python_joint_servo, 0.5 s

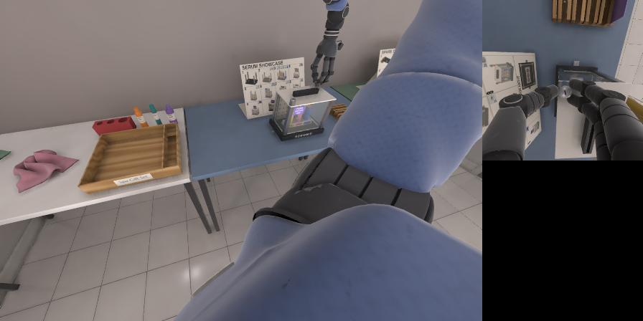R joints -1 126 -33 79 -67 42 -73, 418 -985 235, -6 3 -100, -86 51 7, 16, tips 0 -19 175, 15 20 178, -15 19 178. Torso joints 639. Base. Head -47 48. Camera 107 -68 592, 45 -48 -75, -73 -69 0
arm.servo_j([-0.021, 2.199, -0.576, 1.387, -1.175, 0.736, -1.274])
arm.gripper.move(0.016)
arm.move_thumb(0.000, -0.019, 0.175)
arm.move_index(0.015, 0.020, 0.178)
arm.move_middle(-0.015, 0.019, 0.178)
torso.move(0.639)
base.move(0.000, 0.000, 0.000)
head.move(-0.814, 0.843)

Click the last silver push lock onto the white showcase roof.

arm.servo_j([-0.024, 2.200, -0.575, 1.384, -1.176, 0.738, -1.277])
arm.gripper.move(0.031)
arm.move_thumb(0.000, -0.027, 0.176)
arm.move_index(0.015, 0.026, 0.178)
arm.move_middle(-0.015, 0.027, 0.178)
